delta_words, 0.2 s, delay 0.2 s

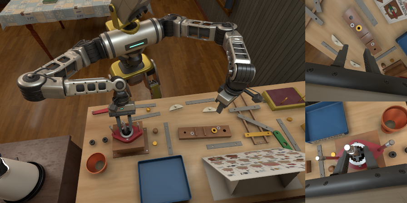R -152 672 325, 6 81 -58, -99 0 -11, 35. L 277 605 383, 0 100 0, -77 0 -64, 39. Base. Camera 827, -4 82 57, 100 4 0

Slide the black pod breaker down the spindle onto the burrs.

R down 5 close 34 L right 0 B500500500
